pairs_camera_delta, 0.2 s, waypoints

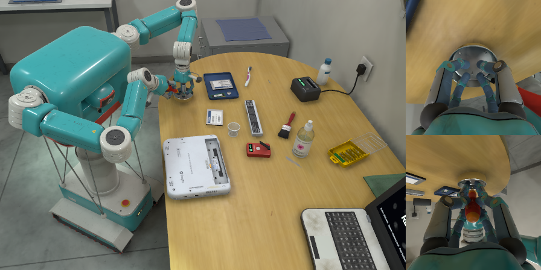R -141 -196 1391, 42 4 91, -28 -94 17, 17, tips 0 -16 122, 14 0 122, 0 14 122, -16 0 122. L -90 -194 1492, -3 72 70, 16 69 -71, 22, tips 0 18 123, 18 0 123, 0 -18 123, -18 0 123. Base. Camera 1674, 3 -72 -69

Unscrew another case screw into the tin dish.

R: position x=-5 y=-1 z=-11 grip=-15 thumb thumb_x=+0 thumb_y=+22 thumb_z=-14 index index_x=-30 index_y=+9 index_z=-22 middle middle_x=+5 middle_y=-36 middle_z=-31 ring ring_x=+31 ring_y=+9 ring_z=-22 | L: grip=+1 thumb thumb_x=+0 thumb_y=+1 thumb_z=+0 index index_x=+0 index_y=+0 index_z=+0 middle middle_x=+0 middle_y=+0 middle_z=+0 ring ring_x=+0 ring_y=+0 ring_z=+0 | base forward=+0 left=+0 turn_left=+0.0
